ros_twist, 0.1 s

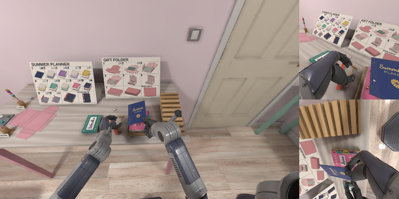R 499 -11 129, 77 61 -20, -2 -29 -96, 0, tips 15 39 124, 22 51 125, 7 52 125, -10 43 56, -22 42 51. L 534 146 82, 60 -48 -64, -70 -70 -13, 30, tips 15 -24 124, 24 -69 125, 7 -70 125, -10 -40 66, -21 -39 60. Base. Camera 114 -5 664, 71 -6 -70, -8 -100 0

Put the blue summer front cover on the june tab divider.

right_twist: {linear: {x: -0.006, y: -0.004, z: -0.091}, angular: {x: 0.12, y: 0.15, z: -0.19}}
right_gripper: {position: 0.000}
right_thumb: {thumb_x: 0.000, thumb_y: 0.000, thumb_z: 0.000}
right_index: {index_x: 0.000, index_y: 0.000, index_z: 0.000}
right_middle: {middle_x: 0.000, middle_y: 0.000, middle_z: 0.000}
right_ring: {ring_x: 0.000, ring_y: 0.000, ring_z: 0.000}
right_little: {little_x: 0.000, little_y: 0.000, little_z: 0.000}
left_twist: {linear: {x: 0.000, y: 0.000, z: 0.000}, angular: {x: 0.00, y: 0.00, z: 0.00}}
left_gripper: {position: 0.030}
left_thumb: {thumb_x: 0.000, thumb_y: 0.000, thumb_z: 0.000}
left_index: {index_x: 0.000, index_y: 0.000, index_z: 0.000}
left_middle: {middle_x: 0.000, middle_y: 0.000, middle_z: 0.000}
left_ring: {ring_x: 0.000, ring_y: 0.000, ring_z: 0.000}
left_little: {little_x: 0.000, little_y: 0.000, little_z: 0.000}
cmd_vel: {linear: {x: 0.000, y: 0.000}, angular: {z: 0.00}}
